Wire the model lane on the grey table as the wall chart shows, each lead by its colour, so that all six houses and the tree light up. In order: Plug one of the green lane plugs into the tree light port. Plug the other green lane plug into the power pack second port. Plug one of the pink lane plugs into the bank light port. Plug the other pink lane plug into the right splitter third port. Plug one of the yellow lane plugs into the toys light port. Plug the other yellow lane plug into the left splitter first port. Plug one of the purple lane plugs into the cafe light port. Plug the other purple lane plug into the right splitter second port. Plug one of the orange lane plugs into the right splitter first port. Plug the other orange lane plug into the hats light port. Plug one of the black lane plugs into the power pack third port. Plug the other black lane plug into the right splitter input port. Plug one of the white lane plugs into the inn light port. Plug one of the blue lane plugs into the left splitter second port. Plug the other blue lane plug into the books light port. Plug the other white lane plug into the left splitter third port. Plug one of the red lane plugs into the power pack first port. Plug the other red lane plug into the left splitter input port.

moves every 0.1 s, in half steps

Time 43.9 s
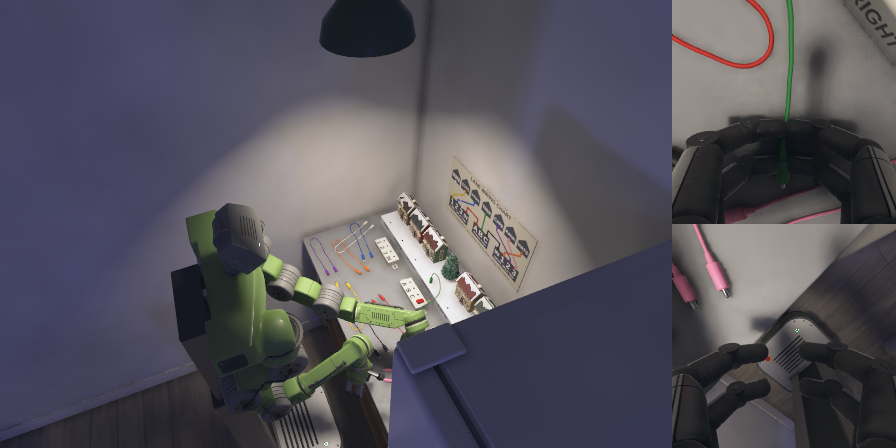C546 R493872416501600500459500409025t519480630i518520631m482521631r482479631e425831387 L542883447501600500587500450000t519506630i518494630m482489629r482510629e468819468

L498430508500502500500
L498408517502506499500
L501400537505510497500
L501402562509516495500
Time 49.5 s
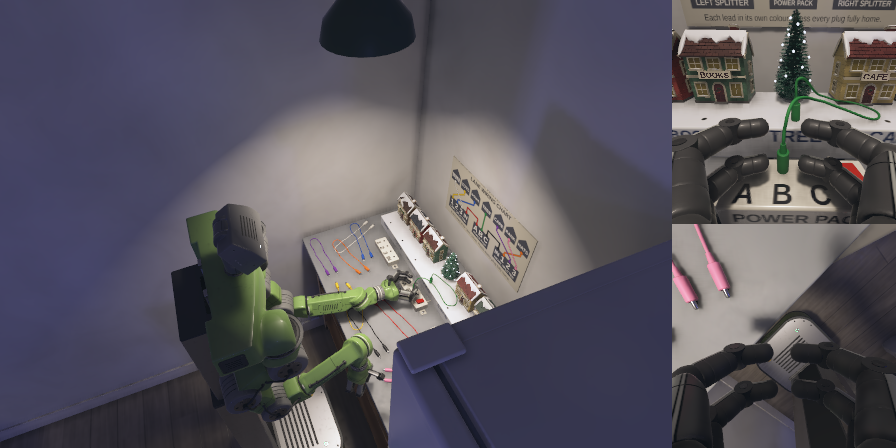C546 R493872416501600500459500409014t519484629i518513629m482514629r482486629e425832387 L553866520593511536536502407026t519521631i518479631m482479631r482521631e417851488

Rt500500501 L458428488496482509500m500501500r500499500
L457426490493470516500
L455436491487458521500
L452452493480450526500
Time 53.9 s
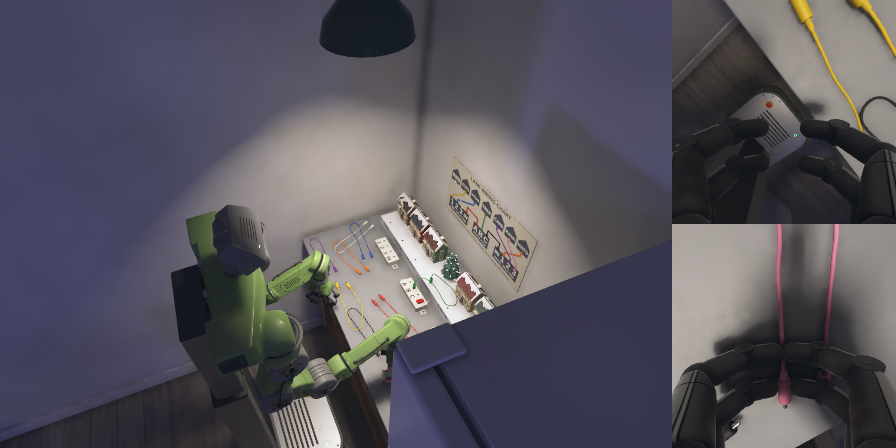C546 R525884432499599485488485402000t518492631i518507631m482513631r482486630e459833404 L459871504500600501594500467025t519521631i518479631m482479631r482521631e389831481

Rt500504500i500495500
Rt500504500i500494500
Rt500501499i500498499
Rt500508494i500487491m500488494r500512494
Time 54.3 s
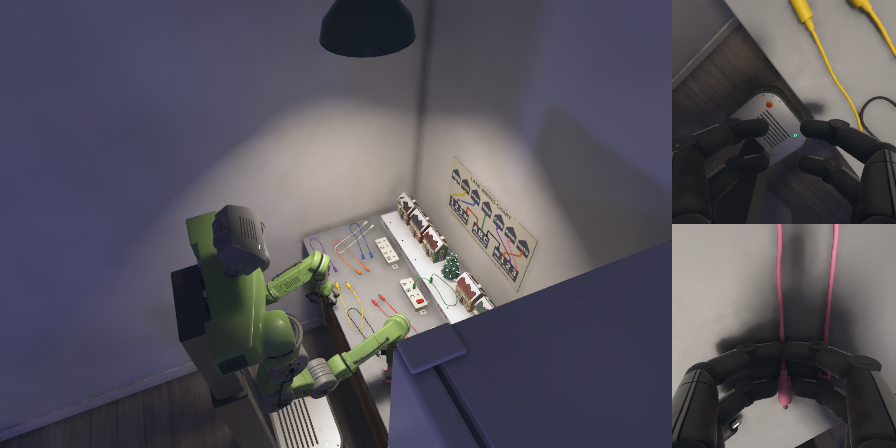C546 R525884432499599485488485402000t518492632i518506632m482513630r482487630e459833404 L459871504500600501594500467025t519521631i518479631m482479631r482521631e389831481

Rt500516487i500477481m500477485r500522486
Rt500521483i500471473m500472479r500528479
Rt500520483
Rt500520483i500471474
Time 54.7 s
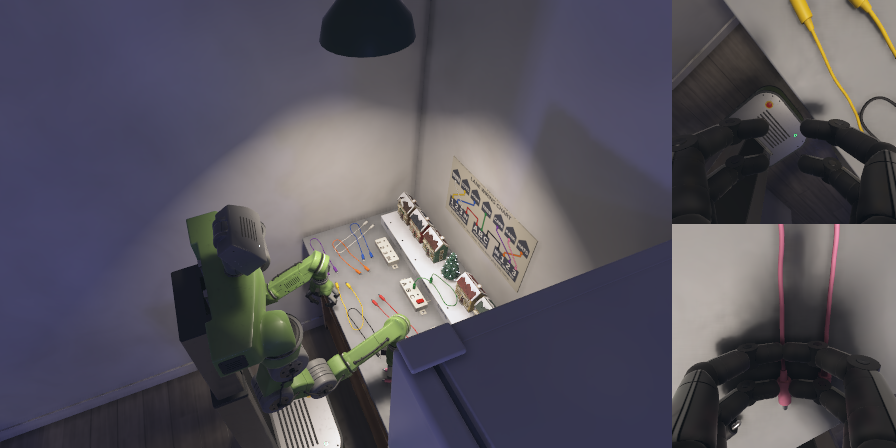C546 R525884432499599485488485402000t518494631i518505631m482511629r482489629e459833404 L459871504500600501594500467025t519521631i518479631m482479631r482521631e389831481

hold
hold
R500484500
R502464499
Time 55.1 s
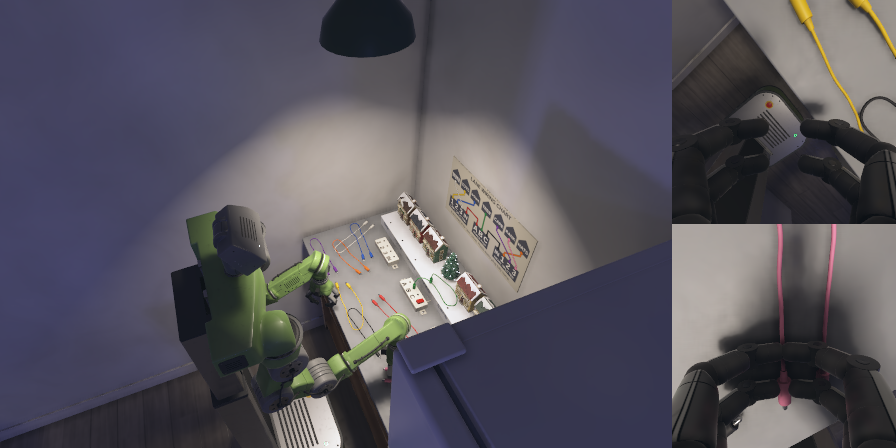C546 R526882432499599485488485402000t518494631i518505631m482511629r482489630e460832404 L459871504500600501594500467025t519521631i518479631m482479631r482521631e389831481

R505436501500502500500
R512416505500504500500
R533404513501508495500
R554408521501510490500
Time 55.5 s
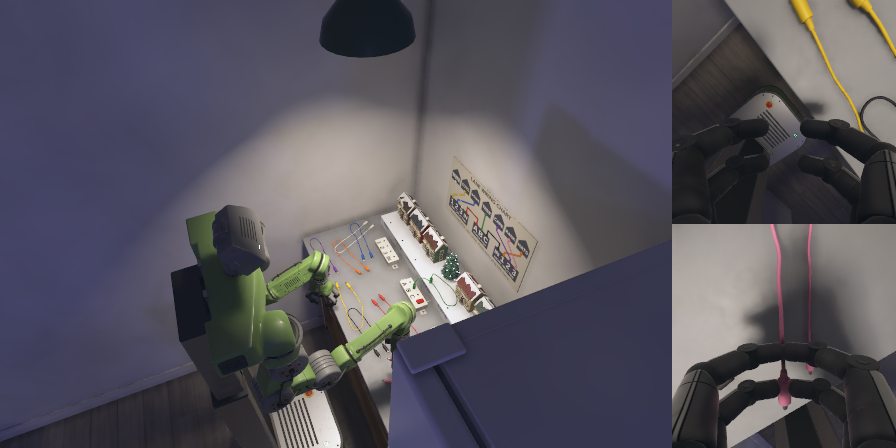C546 R531864434501599486484486402000t518494631i518505631m482511629r482489629e464823406 L459871504500600501594500467025t519521631i518479631m482479631r482521631e389831481

R577422532500514484500e556448532
R589434538498516473500e553464536 L500500500498500501500
R583442539495518456500
R570446536490518439500
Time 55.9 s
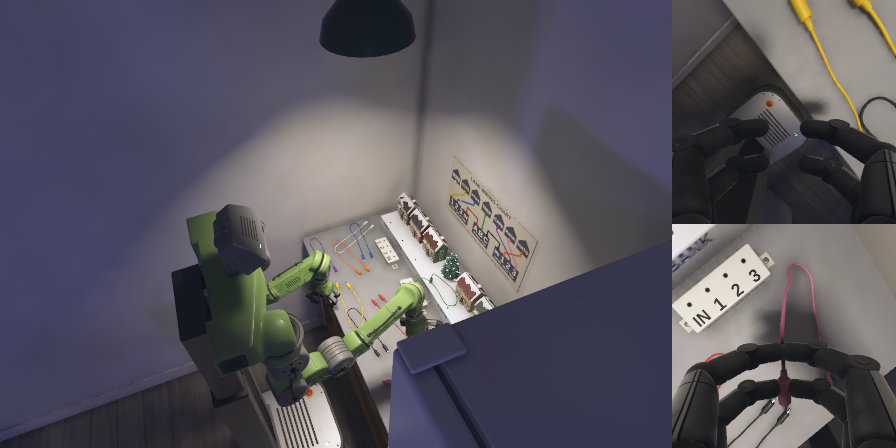C546 R549850442523596481469489406000t518494632i518505631m482511629r482489629e474816414 L459871504500600500594500467025t519521631i518479631m482479631r482521631e389831481

R561448534485516430500
R561456534483510427500
R575468537482502429500
R587480542481492432500
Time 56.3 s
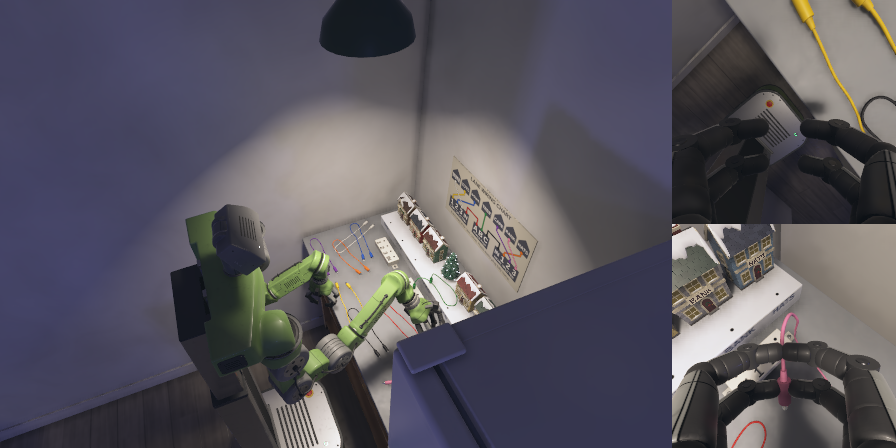C546 R566841449564570468459495409000t518494632i518505631m482511629r482489629e472824421 L459871504500600500594500467025t519521631i518479631m482479631r482521631e389831481

R591490541483482436500
R588498539485472439500
R577506532488460444500t500521482
R564514525493454448500
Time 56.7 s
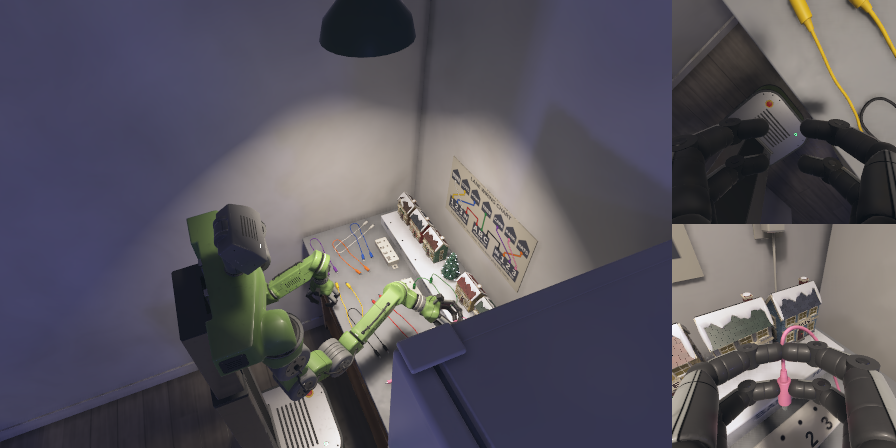C546 R585840457591535480479499402000t518494632i518505631m482511629r482489629e472832421 L459871504500600500594500467025t519521631i518479631m482479631r482521631e389831481

R552524518497452455500i500471474m500473479
R543532514500452461500
R536544509503454466500
R527554507503460473500r500528479
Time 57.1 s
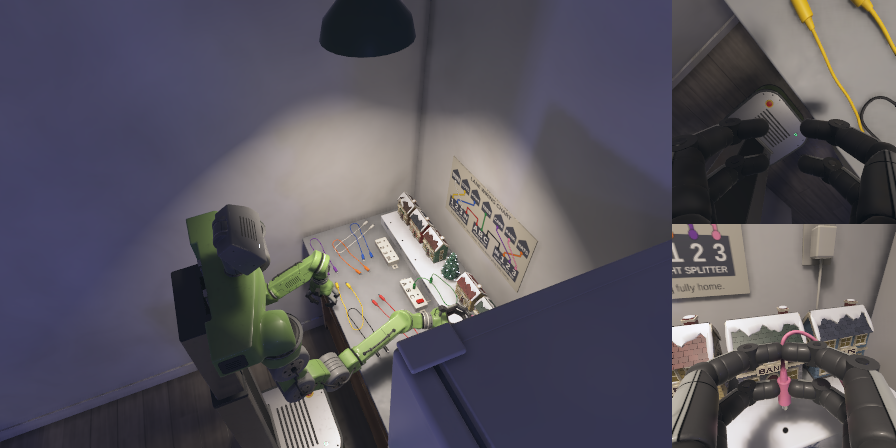C546 R595846461599509510510500400000t518493632i518505631m482510629r482489629e469841413 L459871504500600500594500467025t519521631i518479631m482479631r482521631e389831481

R512550505502474483500
R502538503502486492500i500471474
R497520499
hold
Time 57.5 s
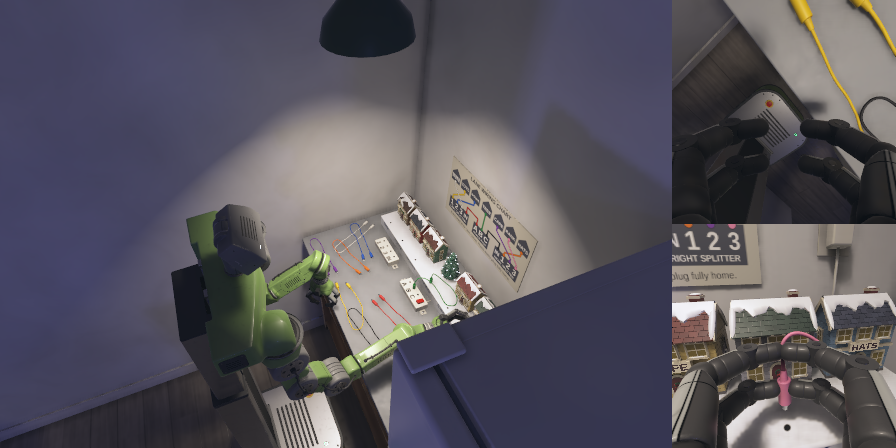C546 R597853462598504518518500402000t518493632i518505631m482511630r482489630e469845411 L459871504500600500594500467025t519521631i518479631m482479631r482521631e389831481

hold
hold
hold
hold
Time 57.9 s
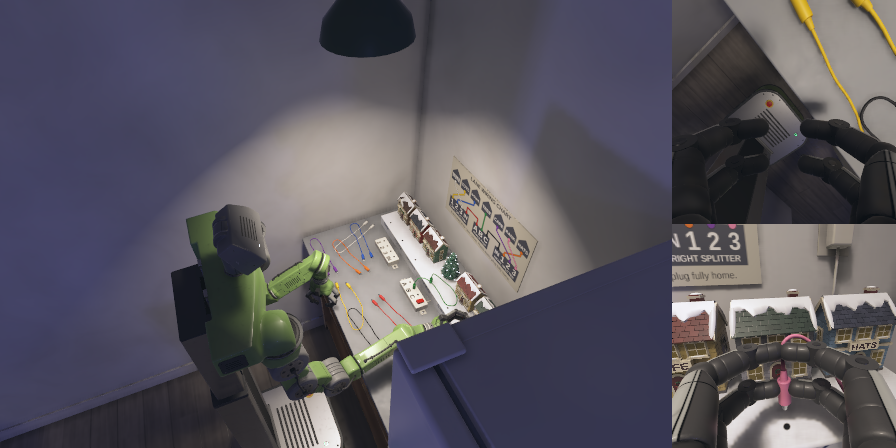C546 R597853462598504519519500402000t518493632i518504631m482511630r482489630e469845411 L459871504500600500594500467025t519521631i518479631m482479631r482521631e389831481

hold
hold
hold
R496510498502500499500
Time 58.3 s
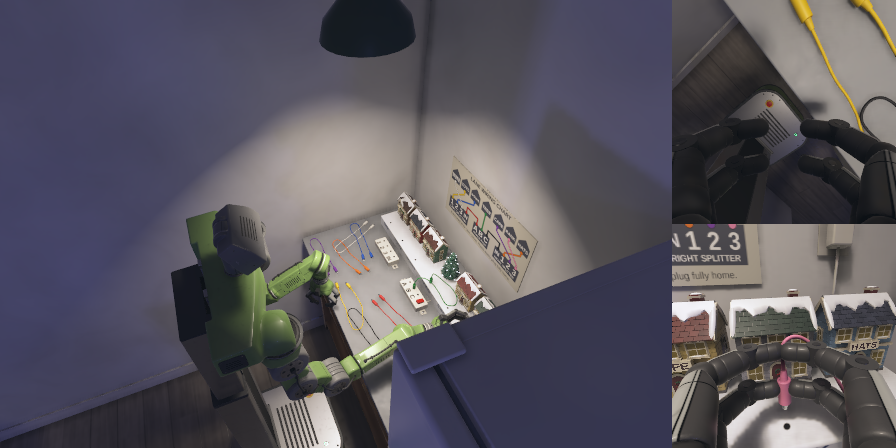C546 R597853462598504519519500402000t518493632i518504631m482511630r482489630e469845411 L459871504500600500594500467025t519521631i518479631m482479631r482521631e389831481

R495520496504500500500
R495522496m500472478
R498520497
R499520498
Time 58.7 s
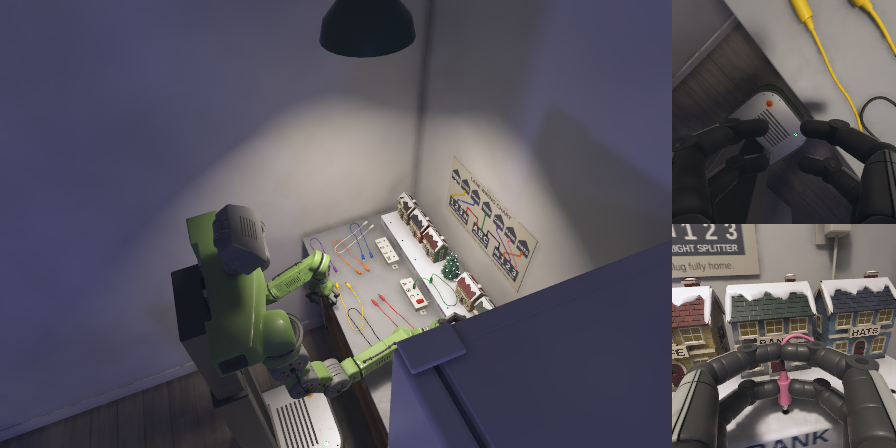C546 R596858461598503519519502402000t518493632i518504631m482511630r482489630e469846410 L459871504500600500594500467025t519521631i518479631m482479631r482521631e389831481

R497520499
R496524500499500503500
R496530498499500505500
R496538498498500508500
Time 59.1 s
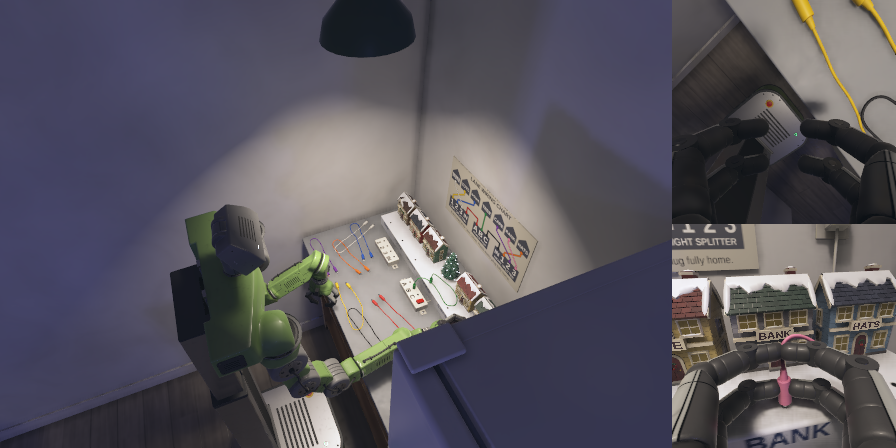C546 R596860461598504519519502402000t518493632i518504631m482511630r482489630e469846411 L459871504500600500594500467025t519521631i518479631m482479631r482521631e389831481

R495546499499500510500
R497540499499500510500
R496540498497500511500
hold
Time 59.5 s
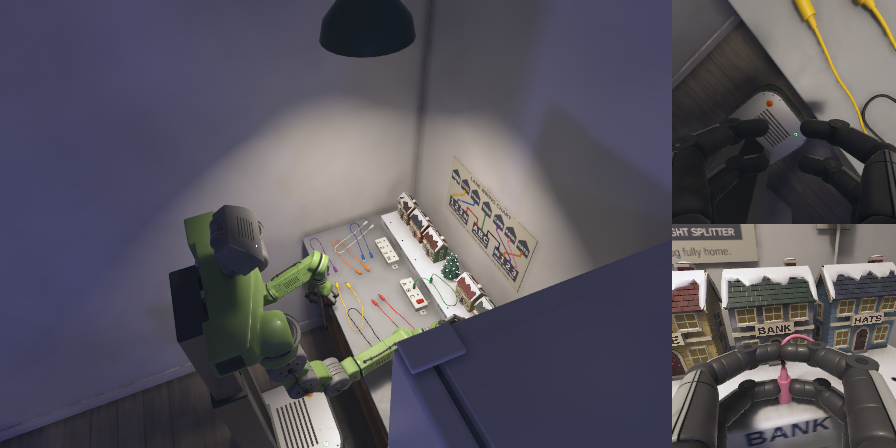C546 R596861462598508519519502402000t518493632i518504631m482511630r482489630e470845411 L458871504500600500594500467025t519521631i518479631m482479631r482521631e389831481

R496536498
R496524498
R496512498
R496510498
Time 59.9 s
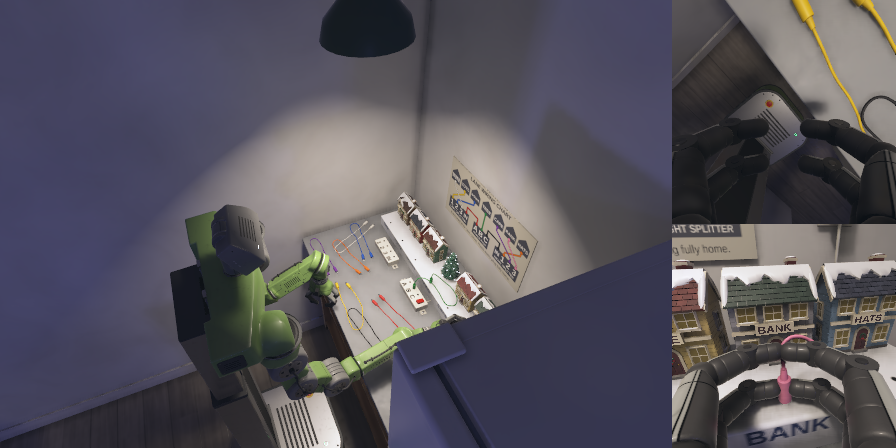C546 R596861462598510519519502402000t518493632i518504631m482511630r482489630e469845411 L459871504500600500594500467025t519521631i518479631m482479631r482521631e389831481

hold
hold
R497504499i500471475
R498500501500500500500t500514487i500480483m500480485r500520485
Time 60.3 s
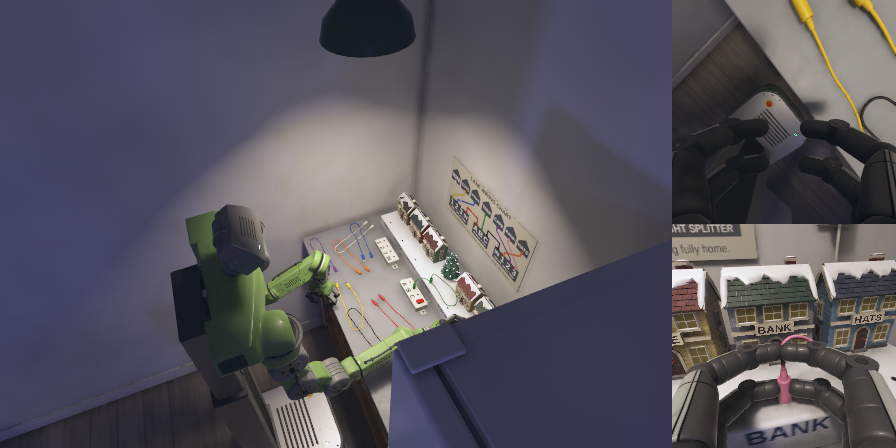C546 R596861462598510519519502402000t518493632i518504631m482511630r482489630e469845411 L459871504500600500594500467025t519521631i518479631m482479631r482521631e389831481

Rt500499495i500499495m500496496r500504496
R497500499t500488499i500514499m500508500r500492500
R487496498t500486500i500517500m500510501r500489501
R474486495t500488501i500516502m500510502r500489502
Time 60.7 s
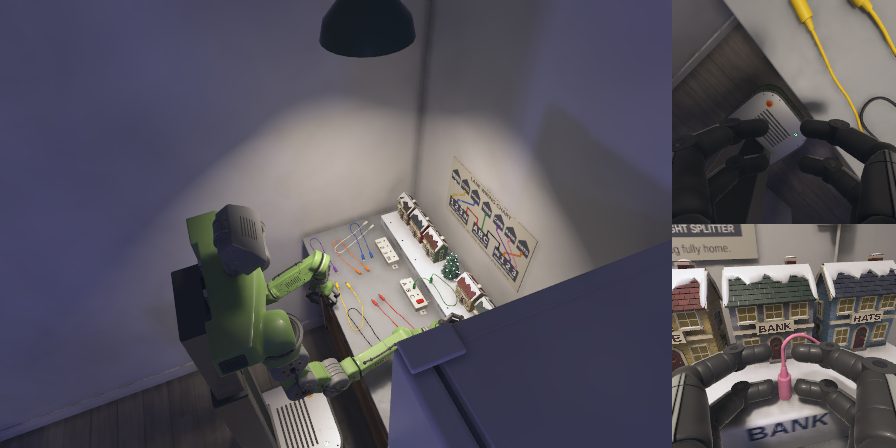C546 R595861461598510519519502402020t518481631i518517630m482518630r482482630e468845410 L459871504500600500594500467025t519521631i518479631m482479631r482521631e389831481

R464462493499502503500t500496500i500507501m500505501r500495501
R460444491500506504500m500501500r500499500
R462430487498514508500
R466428485497524515500r500501500
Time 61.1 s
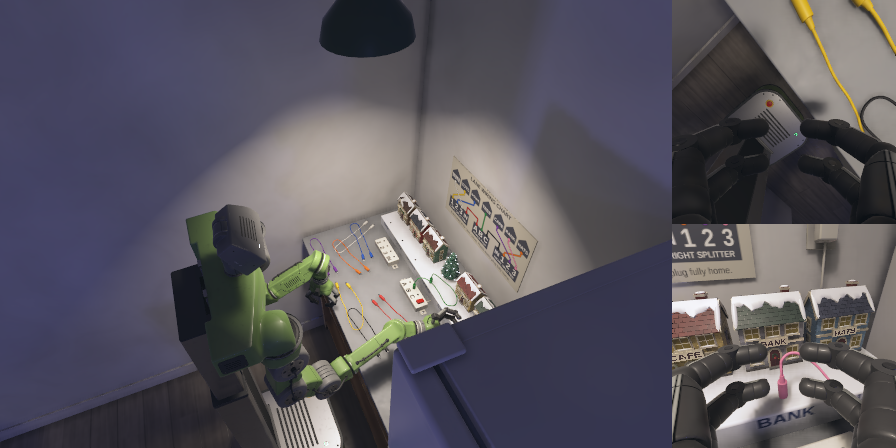C546 R587849459598515511511502401026t518479631i518521630m482521631r482479630e462843408 L459871504500600500594500467025t519521631i518479631m482479631r482521631e389831481

R468438484499534526500
R467456480500542535500
R461472472502546547500
R451486464507546556500
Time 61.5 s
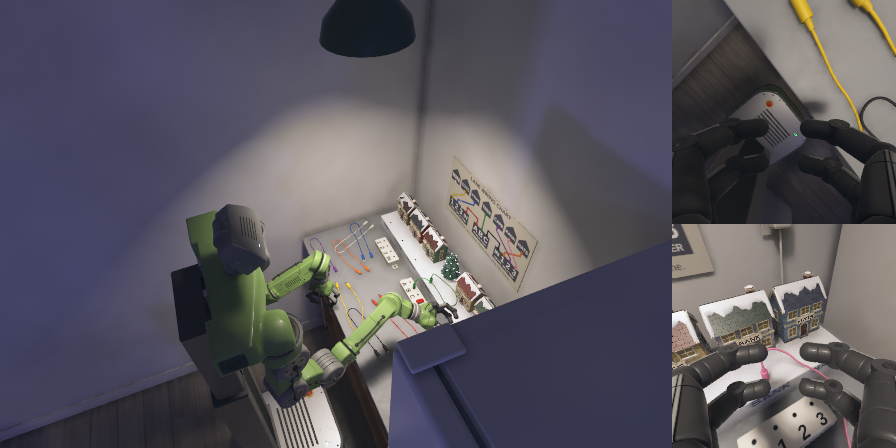C546 R579842453589542484481502402026t518479631i518521630m482521631r482479631e465835414 L459871504500600500594500467025t519521631i518479631m482479631r482521631e389831481

R437500456514534568500
R426512448519518577500
R413520442518496578500
R402526439516476574500
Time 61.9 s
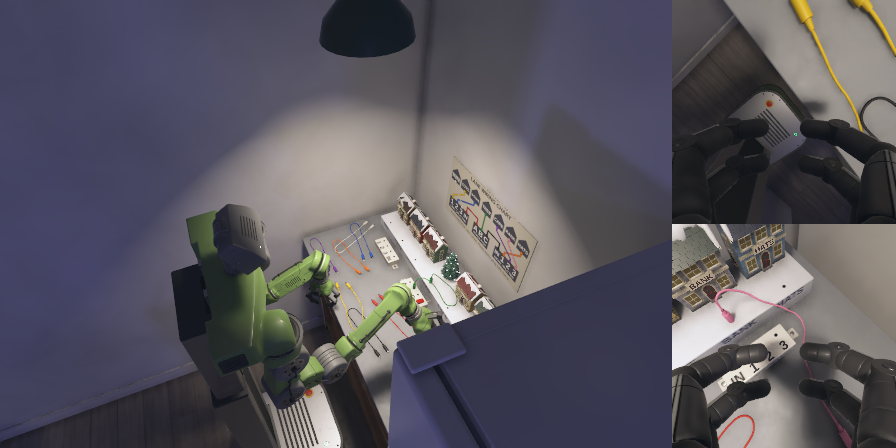C546 R561846442554583486476500403026t518479631i518521630m482521631r482479631e468826413 L459871504500600500594500467025t519521631i518479631m482479631r482521631e389831481

R396524441509458562500
R395520443503446549500
R401518449500440535500e448498454
R412520457497440523500e446508462
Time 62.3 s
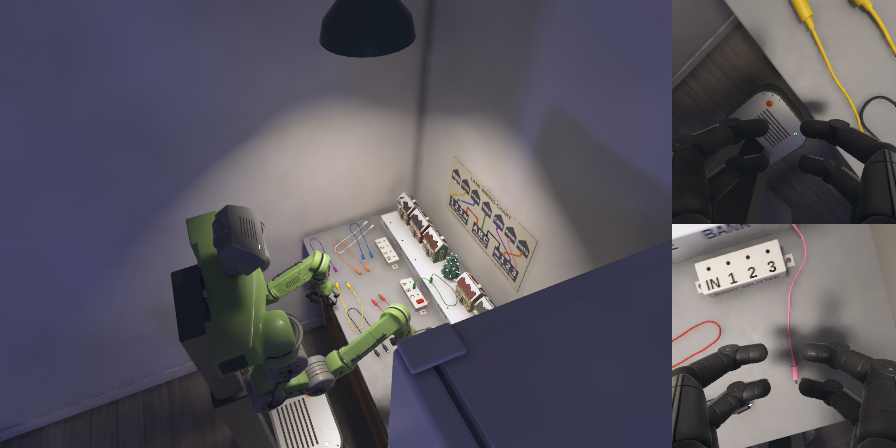C546 R539851431529596505516500401026t518479631i518521630m482521631r482479631e459823402 L459871504500600500594500467025t519521631i518479631m482479631r482521631e389831481

R436526470498452513500e454510473
R464528482498470508500e470508485
R485520490498486504500
hold
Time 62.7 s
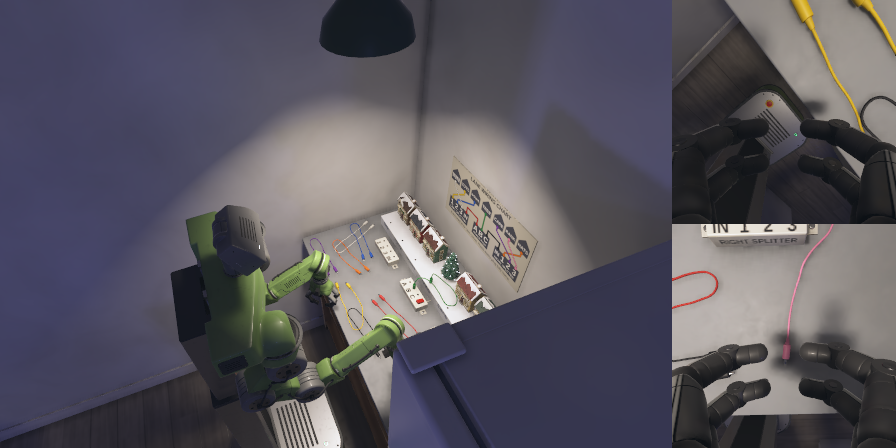C546 R532855428523597508535500407026t518479631i518521630m482521631r482479631e451825398 L459871504500600500594500467025t519521631i518479631m482479631r482521631e389831481

hold
hold
R510500506499500503500t500503500i500498501m500497500r500503500
R527500510499500505500t500502499i500498499m500497499r500503499
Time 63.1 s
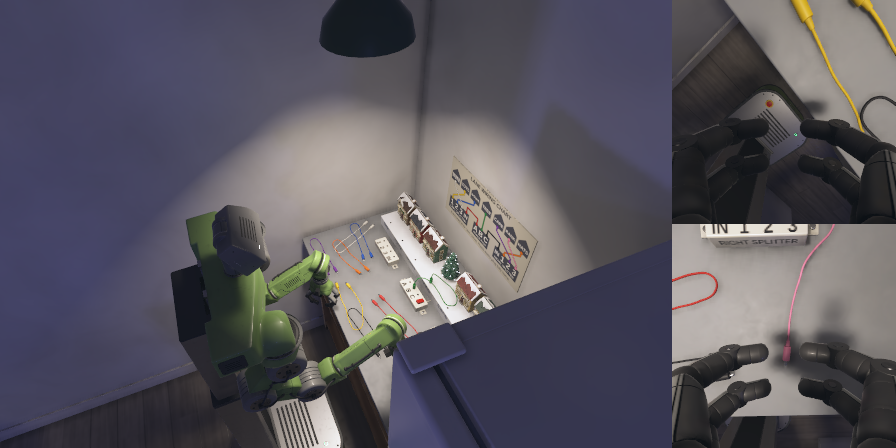C546 R534855429522597508535500407024t518481631i518520631m482520630r482481631e453825398 L459871504500600500594500467025t519521631i518479631m482479631r482521631e389831481

R546504515497502511500t500507496i500489495m500489495r500511495
R557508518495506515500t500500499i500499500m500499500r500501500
R536524509493510523500t500504498i500492497m500492497r500508497
R502544496491514528500t500499503i500502503m500503503r500497503
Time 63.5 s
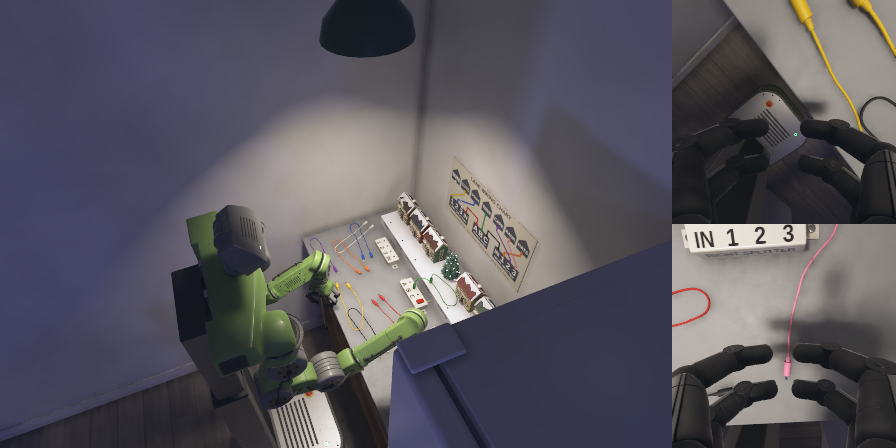C546 R542860431507600503530500405013t518484628i518514628m482513628r482488628e467820404 L459871504500600500594500467025t519521631i518479631m482479631r482521631e389831481

R476558486493512520500t500501500i500496499m500497499r500503499
R462560483497508511500t500499501i500504502m500504502r500495502
R466550485
R478536490t500499501
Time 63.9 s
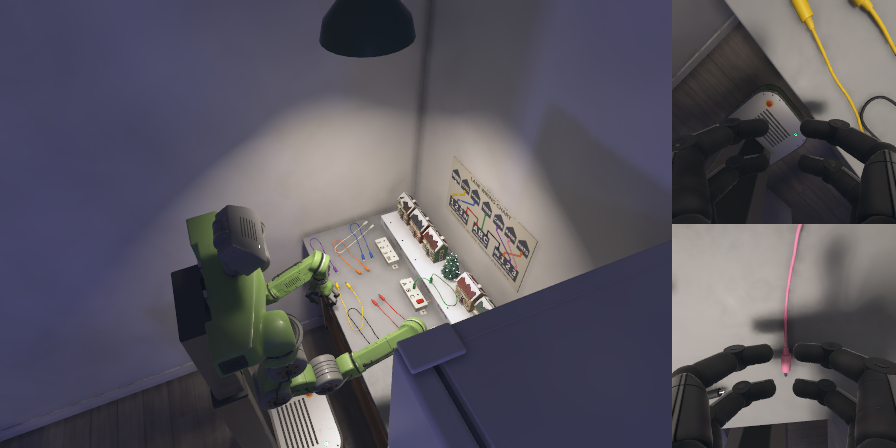C546 R536871428500600500525500403017t518484630i518516630m482516630r482484630e465824403 L459871504500600500594500467025t519521631i518479631m482479631r482521631e389831481

R491518496m500502501
L500500500
R500500500
hold
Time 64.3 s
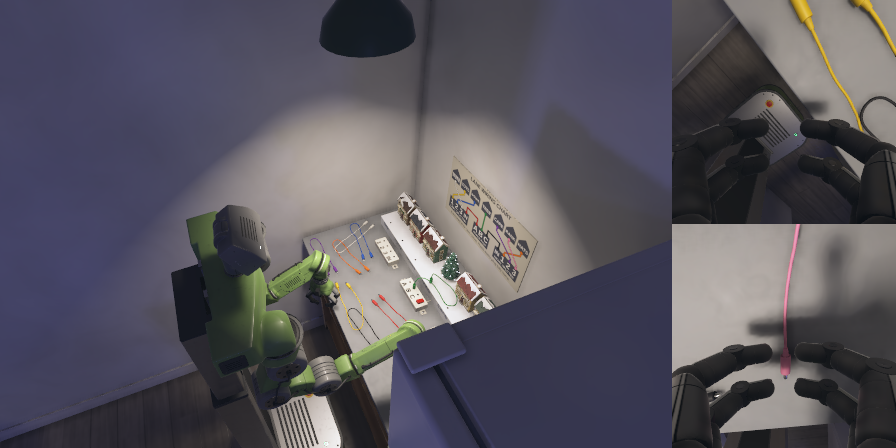C546 R535873428500600500526500403018t518483630i518517630m482517630r482483630e464825402 L459871504500600500594500467025t519521631i518479631m482479631r482521631e389831481

R497500499
R499514498500504500500
R502530499500506500500
R502538499
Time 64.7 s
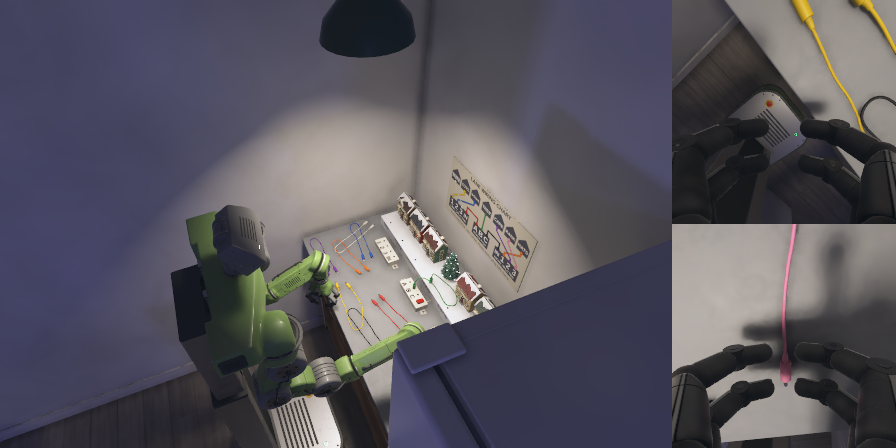C546 R535877428499600500523500403018t518483630i518517630m482517630r482483630e464827402 L459871504500600500594500467025t519521631i518479631m482479631r482521631e389831481

R499538498
R497530499
R497522499
R497514499
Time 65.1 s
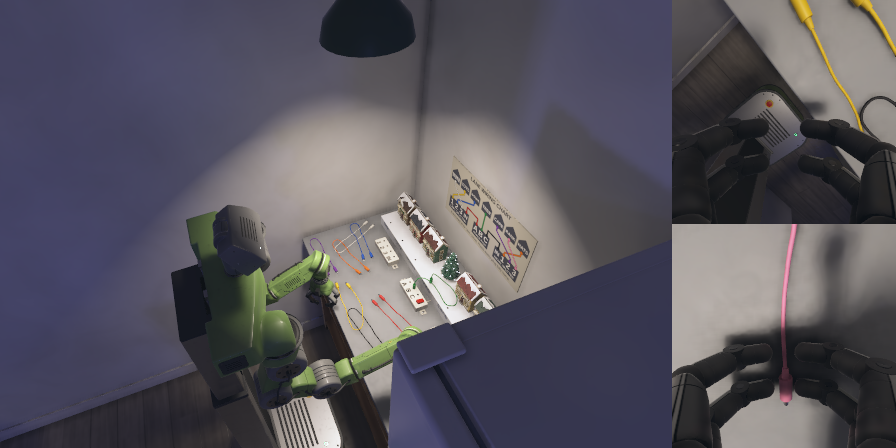C546 R535884428499600500523500403018t518483630i518517630m482517630r482483630e464830402 L459871504500600500594500467025t519521631i518479631m482479631r482521631e389831481

R497508499
hold
hold
R499500498
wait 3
Rt500505500i500496500m500495500r500504500
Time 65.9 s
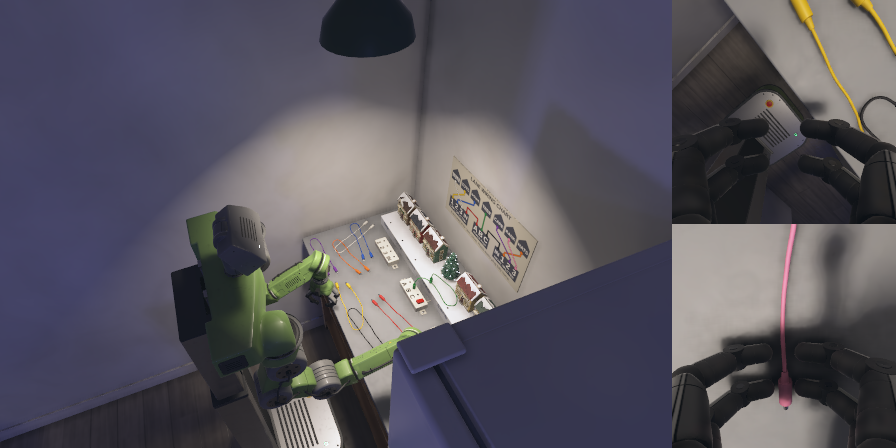C546 R536884428500600500523500403018t518483630i518517630m482517630r482483630e464830402 L459871504500600500594500467025t519521631i518479631m482479631r482521631e389831481

hold
Rt500505500i500496500m500495500r500505500
Rt500503500i500496500m500495500r500505500
Rt500503500i500496500m500501500r500499500
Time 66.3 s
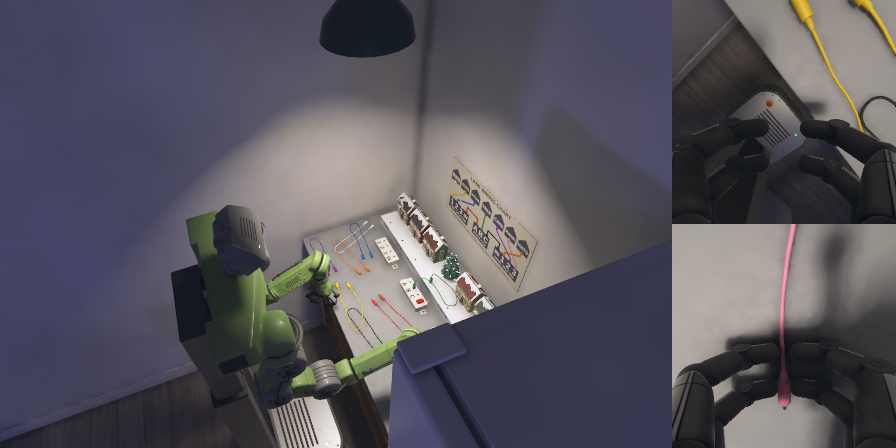C546 R536884428500600500523500403008t518489630i518513630m482513631r482487631e464830402 L459871504500600500594500467025t519521631i518479631m482479631r482521631e389831481

Rt500503500i500496500m500501500r500499500
Rt500503500i500496500
Rt500504500i500496500
Rt500504500i500495500
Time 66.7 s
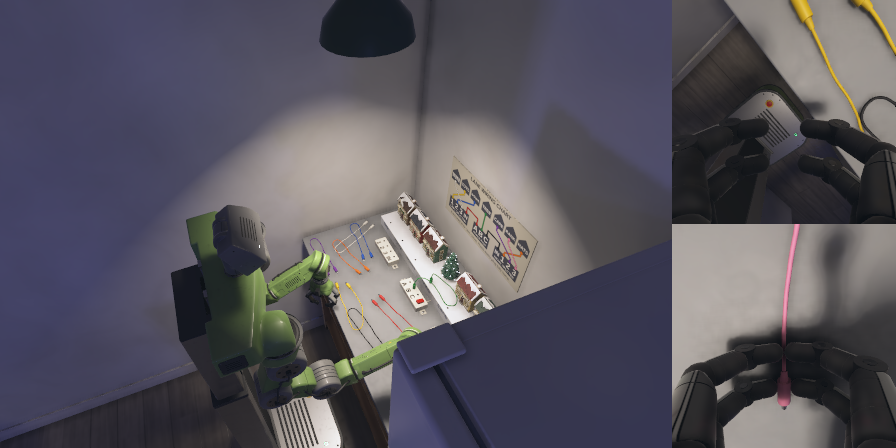C546 R535884428500600500523500403000t518492631i518508631m482513631r482486631e464830402 L459871504500600500594500467025t519521631i518479631m482479631r482521631e389831481

Rt500504500i500495500
Rt500504500i500494500
Rt500504497i500493496m500493497r500507497
Rt500512490i500482486m500481489r500518489
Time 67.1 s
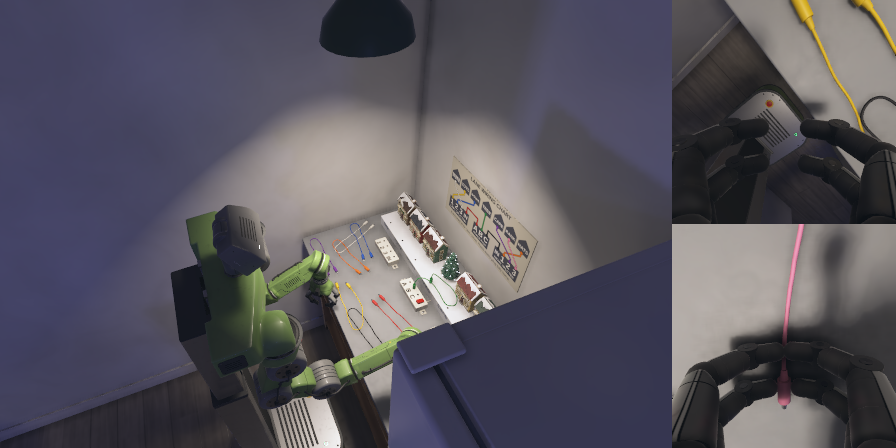C546 R535884428500600500523500403000t518493632i518507632m482513631r482487630e464830402 L459871504500600500594500467025t519521631i518479631m482479631r482521631e389831481

Rt500518484i500473476m500473480r500527480
Rt500519484i500472475m500473479r500528479
Ri500472477r500527480
hold
hold
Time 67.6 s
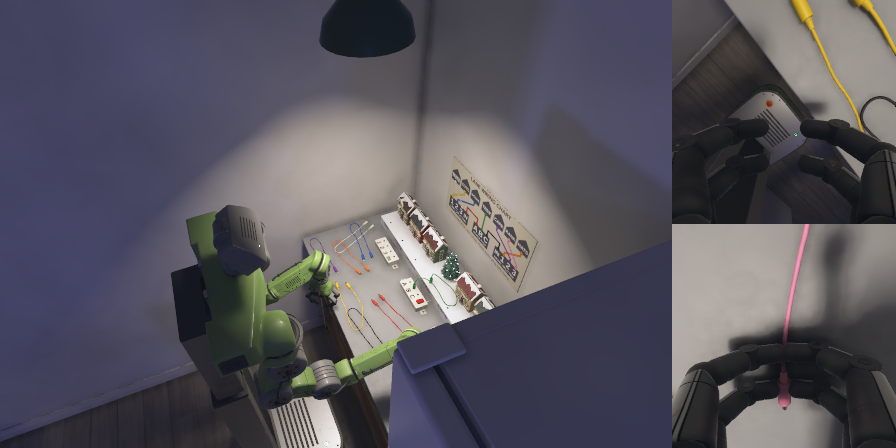C546 R535884428500600500523500403000t518495630i518506630m482511629r482489629e464830402 L459871504500600500594500467025t519521631i518479631m482479631r482521631e389831481

R498482501
R498462501
R503434501499502498500
R505412501499506498500
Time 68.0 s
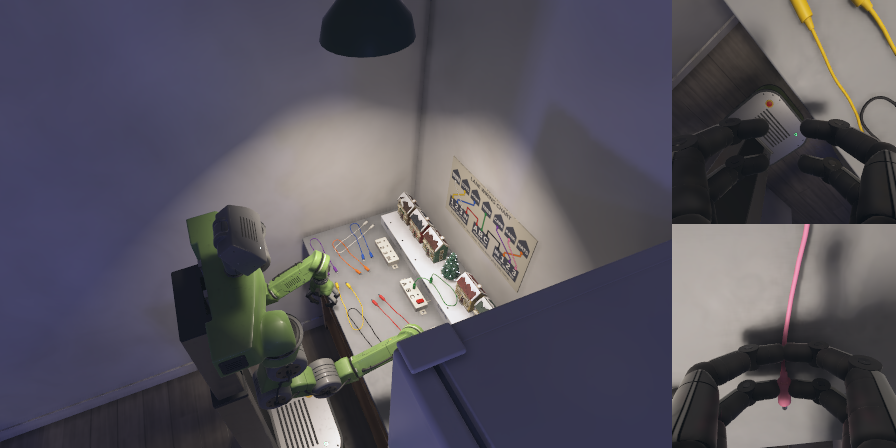C546 R536877428500600500522500403000t518495630i518506630m482511629r482489629e464827402 L459871504500600500594500467025t519521631i518479631m482479631r482521631e389831481

R519396505501510495500
R534394510502514487500
R554406517503520473500
R569426522505524460500
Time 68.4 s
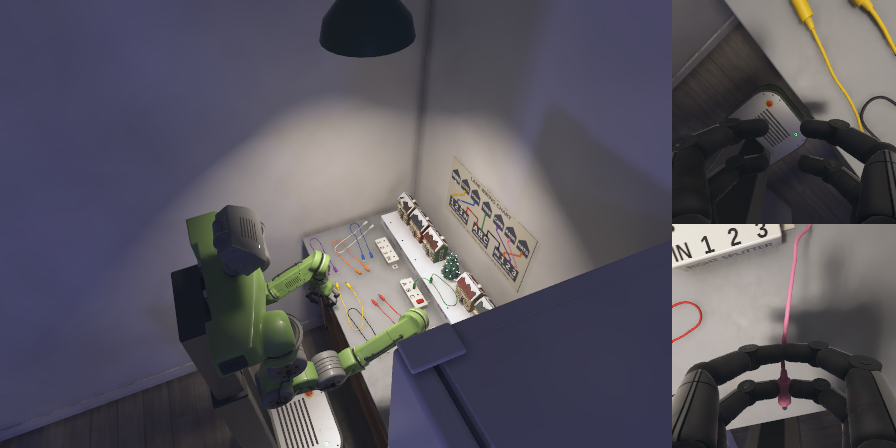C546 R544856430511599501512499401000t518495630i518506630m482511629r482489629e469820404 L459871504500600500594500467025t519521631i518479631m482479631r482521631e389831481

R570444524503522450500
R563456521502518443500
R555466519500514437500
R551474519499510436500
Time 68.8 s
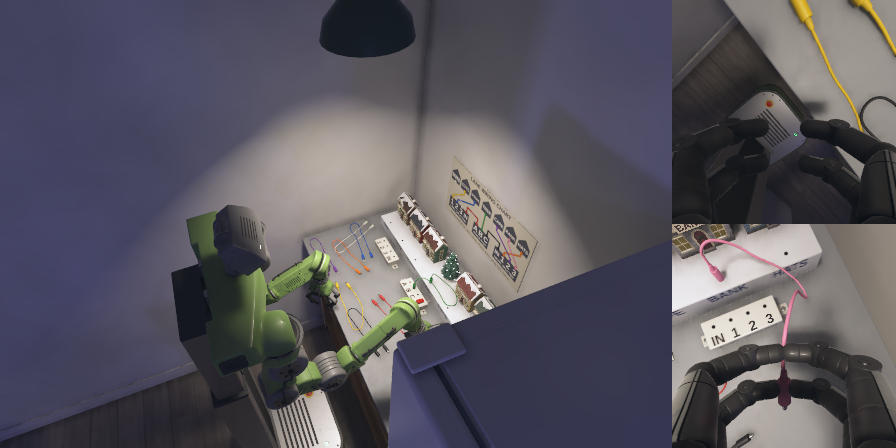C546 R559846435549587498497499400000t518495630i518506630m482510629r482489629e467827407 L459871504500600500594500467025t519521631i518479631m482479631r482521631e389831481

R546484519498506434500
R543494519498502434500
R542502517498496437500
R541508515499492438500
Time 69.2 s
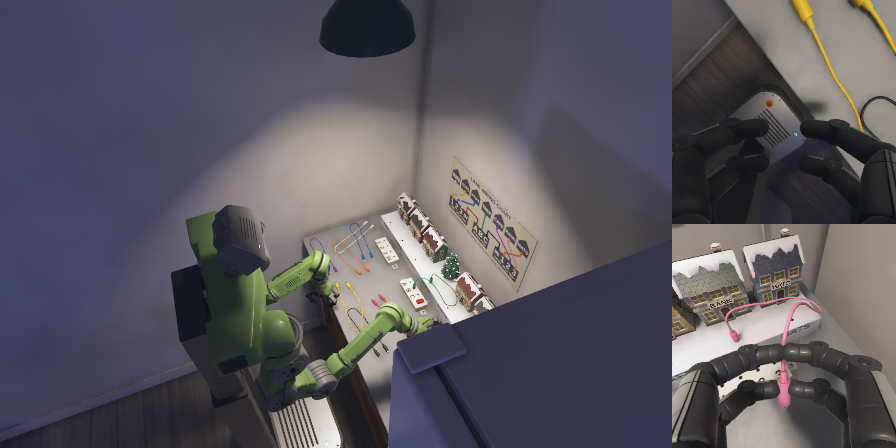C546 R570843439582557496495500400000t518494631i518506630m482510629r482489629e459838405 L459871504500600500594500467025t519521631i518479631m482479631r482521631e389831481

R541518515499486443500
R540526513500482449500r500527480
R539536512502478452500m500473480
R537544508504476456500t501520483
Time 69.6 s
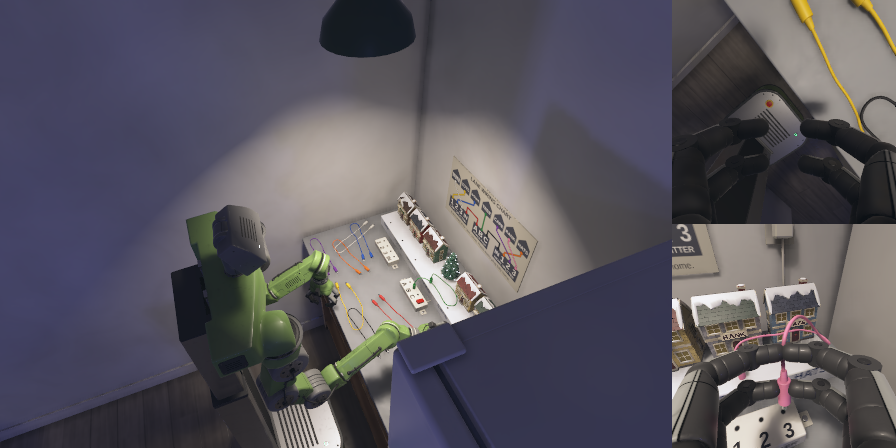C546 R580846442597523506506500400000t518494631i518506630m482510629r482489629e453846401 L459871504500600500594500467025t519521631i518479631m482479631r482521631e389831481

R529554506505478465500
R519556505504484475500
R509548504501490486500i500472476
R501532502
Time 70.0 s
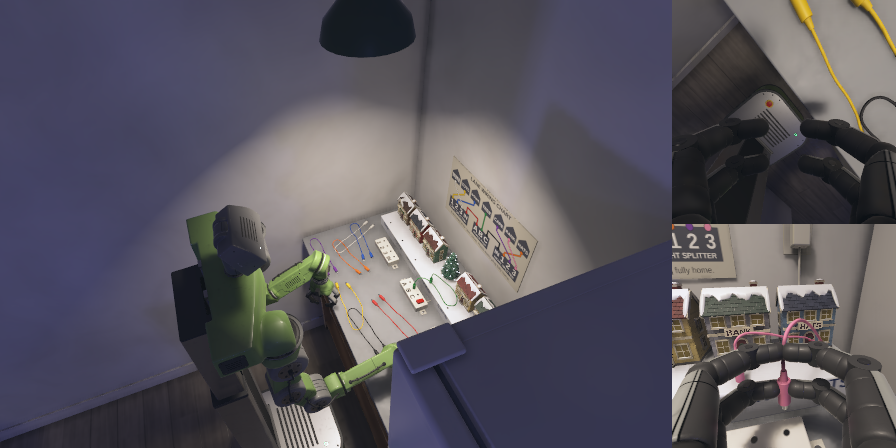C546 R585857444598504518518500402000t518494631i518506630m482510629r482489629e454852400 L459871504500600500594500467025t519521631i518479631m482479631r482521631e389831481

R499514498
R497504499500498500500
hold
Rm500473479
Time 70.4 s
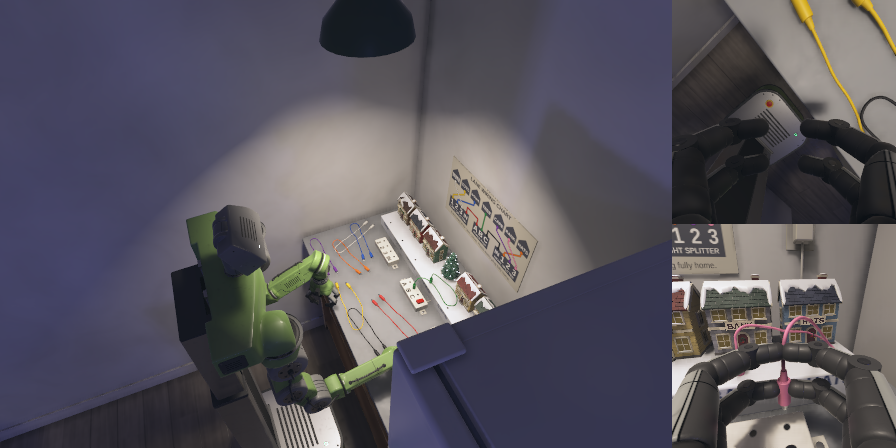C546 R585859444598504519519499402000t518494631i518506630m482510629r482489629e454852400 L459871504500600500594500467025t519521631i518479631m482479631r482521631e389831481

hold
hold
hold
R499496498
hold
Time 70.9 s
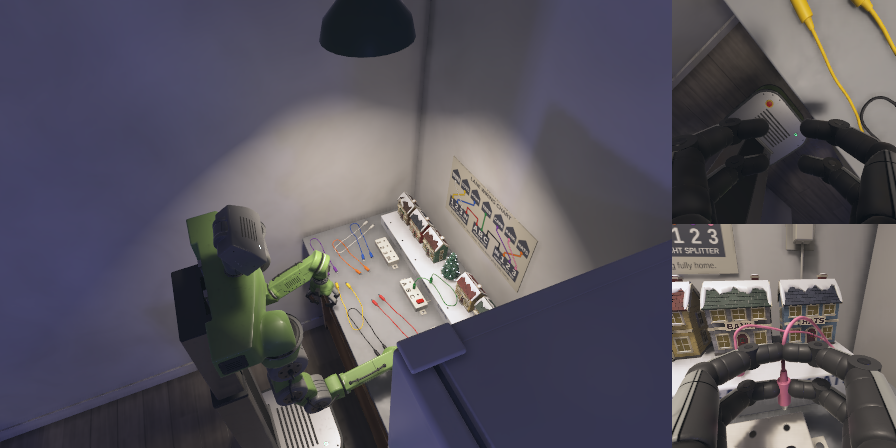C546 R586859444598504519519500402000t518494631i518506630m482510629r482489629e454852400 L459871504500600500594500467025t519521631i518479631m482479631r482521631e389831481

hold
hold
R495512499502500499500
R493524495
R494526497
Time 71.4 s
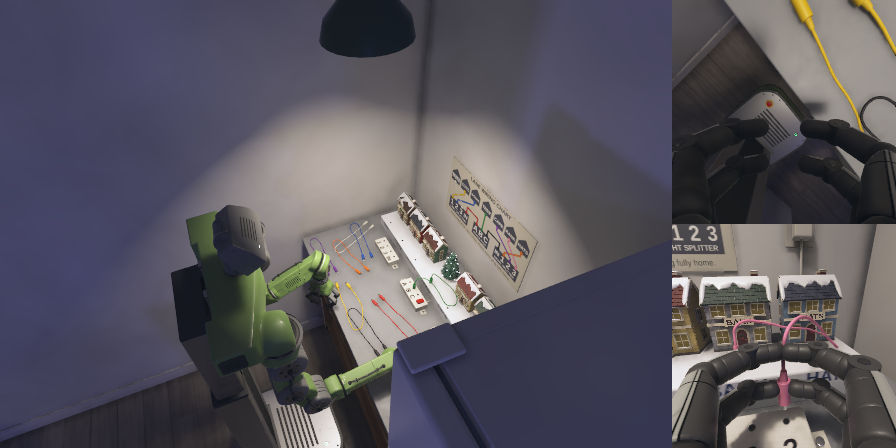C546 R585861443598503519519500402000t518494631i518506630m482510629r482489629e454853400 L459871504500600500594500467025t519521631i518479631m482479631r482521631e389831481

R497522499
R498520501
R497520499
R496524498499500503500
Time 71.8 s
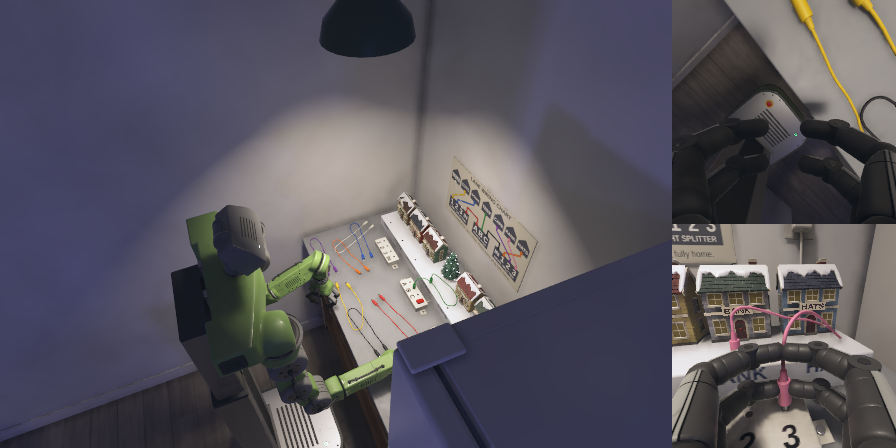C546 R585865443598503519519500402000t518494631i518506630m482510629r482489629e454854400 L459871504500600500594500467025t519521631i518479631m482479631r482521631e389831481

R495530499501500506500
R495538499501500509500
R495544499497500511500
R496538498497500511500
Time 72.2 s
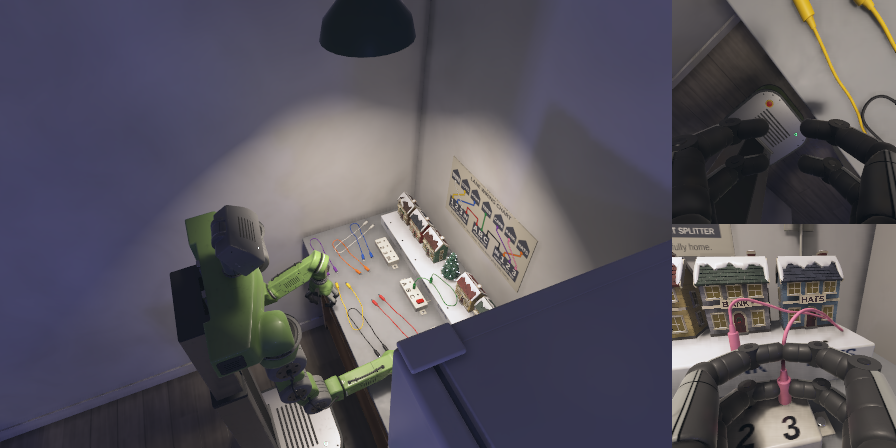C546 R585867443598505519519501402000t518494631i518506630m482511630r482489629e455853400 L458871504500600500594500467025t519521631i518479631m482479631r482521631e389831481

R496538498
R496538498498500508500r500527479
R496536498
R496524498
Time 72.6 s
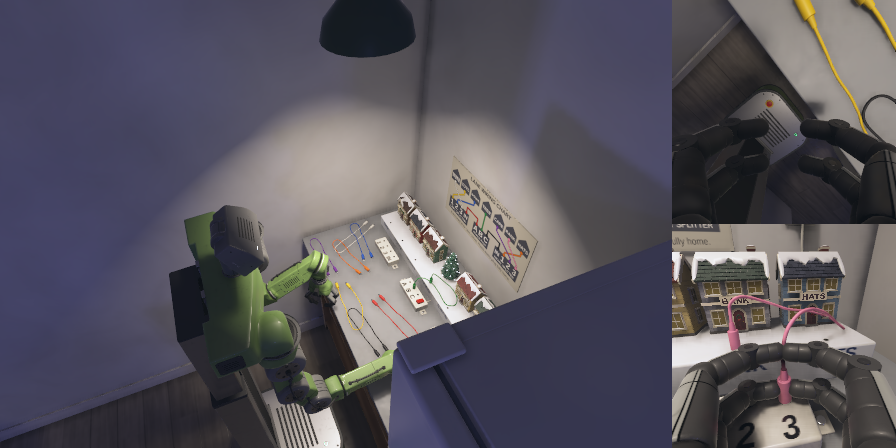C546 R585868443598508519519500402000t518494631i518505630m482511630r482489629e455853400 L458871504500600500594500467025t519521631i518479631m482479631r482521631e389831481

R496510498
R495508499
R495508499
hold
